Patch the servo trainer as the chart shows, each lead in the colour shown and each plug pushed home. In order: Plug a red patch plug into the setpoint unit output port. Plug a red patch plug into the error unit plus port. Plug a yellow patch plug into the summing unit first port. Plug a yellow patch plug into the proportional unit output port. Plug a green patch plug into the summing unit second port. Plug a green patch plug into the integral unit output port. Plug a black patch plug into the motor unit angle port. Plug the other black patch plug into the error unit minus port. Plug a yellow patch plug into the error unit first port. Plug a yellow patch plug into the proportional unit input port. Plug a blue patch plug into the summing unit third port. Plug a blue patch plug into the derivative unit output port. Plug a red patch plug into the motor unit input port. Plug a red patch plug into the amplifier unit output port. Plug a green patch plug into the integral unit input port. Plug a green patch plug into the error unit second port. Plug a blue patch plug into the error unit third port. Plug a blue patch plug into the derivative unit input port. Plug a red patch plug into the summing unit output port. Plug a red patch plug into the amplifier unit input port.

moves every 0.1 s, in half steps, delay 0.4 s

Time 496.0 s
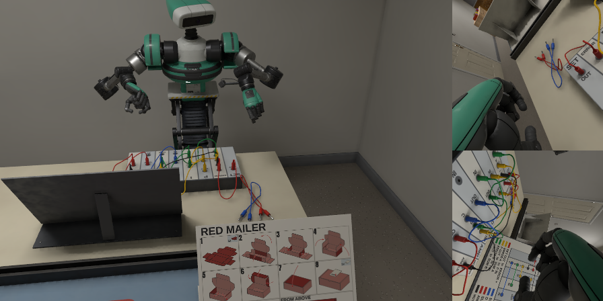C529 R405666628481559421597500477014t517527606i517568608m507544574r490540566l478539560e348674730 L530677634523597503486500599015t517474606i517432608m507456575r490460566l479461560e558657726

L532494498495464511500
L532494498493464510500
L534494499493464510500
L535496498493464510500
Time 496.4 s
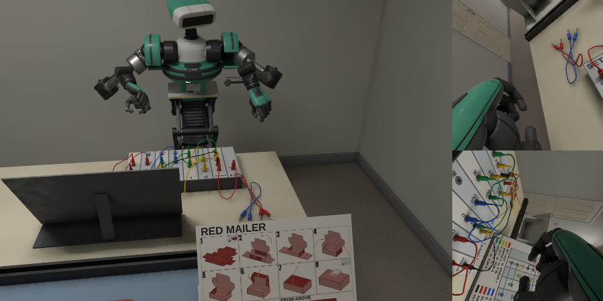C529 R405666628481559421597500477014t517527606i517568608m507544574r490540566l478539560e348674730 L537675634514599506461500592015t517474606i517432608m507456575r490460566l479461560e557657725

L535496498492464509500e501494499
L535496498492462509500e503492500
L538496497490464507500
L538498497490464507500
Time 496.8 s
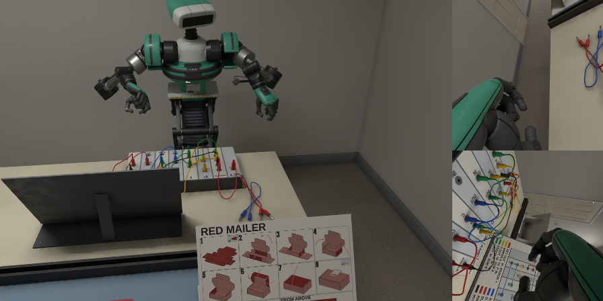C529 R405666628481559421597500477014t517527606i517568608m507544574r490540566l478539560e348674730 L544674633504600503438500578015t517474606i517432608m507456575r490460566l479461560e556657725

L538498497490464507500
L538498497489464506500
L538498497490464505500
L538498497490464505500
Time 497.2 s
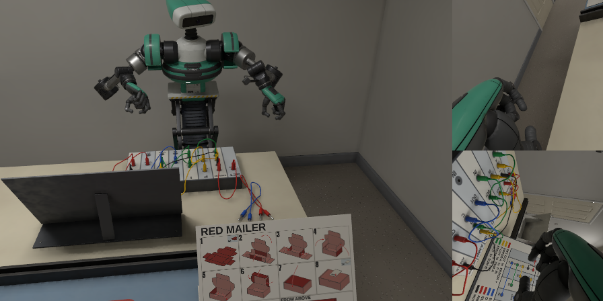C529 R405666628481559421597500477014t517527606i517568608m507544574r490540566l478539560e348674730 L551674632498600497419500559015t517474606i517432608m507456575r490460566l479461560e557656725

L530498498492470503500
L521500498493480502500
L511500500496490502500
L506500500
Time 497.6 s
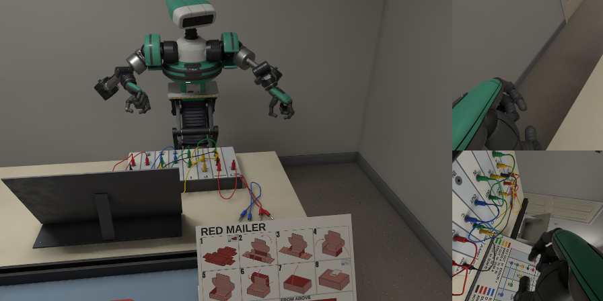C529 R405666628481559421597500477014t517527606i517568608m507544574r490540566l478539560e348674730 L559673632495599488406500535015t517474606i517432608m507456575r490460566l479461560e556656724

hold
hold
hold
B503500498
